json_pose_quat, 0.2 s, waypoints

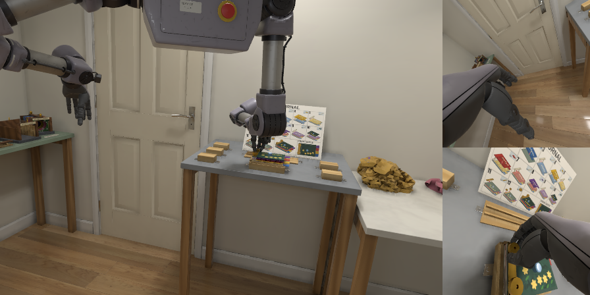R 420 -381 77, 0 0 -100, 57 -82 0, 21, tips 15 27 125, 22 63 126, 5 63 126, -11 40 66, -27 38 59. L 291 342 216, 0 0 -100, -100 0 0, 96, tips 15 12 123, 26 -105 124, 5 -106 125, -16 -106 122, -40 -102 103. Base. Camera -815 146 400, 93 -26 -24, -26 -96 7
{"right": {"position": [0.420, -0.381, 0.077], "rotation": [0.000, -0.954, -0.300, 0.002], "gripper": 0.021, "thumb": [0.015, 0.027, 0.125], "index": [0.022, 0.063, 0.126], "middle": [0.005, 0.063, 0.126], "ring": [-0.011, 0.040, 0.066], "little": [-0.027, 0.038, 0.059]}, "left": {"position": [0.291, 0.342, 0.216], "rotation": [0.000, -0.707, 0.707, 0.000], "gripper": 0.096, "thumb": [0.015, 0.012, 0.123], "index": [0.026, -0.105, 0.124], "middle": [0.005, -0.106, 0.125], "ring": [-0.016, -0.106, 0.122], "little": [-0.040, -0.102, 0.103]}, "base": [0.000, 0.000, 0.000]}

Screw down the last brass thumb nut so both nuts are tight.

{"right": {"position": [0.420, -0.381, 0.076], "gripper": 0.018, "thumb": [0.014, 0.026, 0.125], "index": [0.022, 0.061, 0.125], "middle": [0.005, 0.057, 0.125], "ring": [-0.012, 0.040, 0.065]}}
